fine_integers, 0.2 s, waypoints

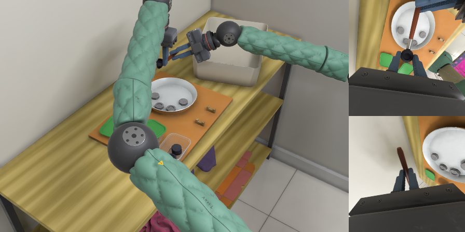R 994 -153 166, 60 68 -42, -55 -4 -84, 11. L 946 -47 215, 0 0 -100, -88 -47 0, 32. Camera 72 632 972, 56 -48 -67, -65 -76 0
99353,-15339,16563,-17099,10628,-2056,1083,94578,-4732,21453,26932,-16131,-13,3177

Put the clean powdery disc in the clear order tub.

99788,-16903,16805,-17068,10610,-1985,43,94314,-4488,21327,26925,-16122,22,2611
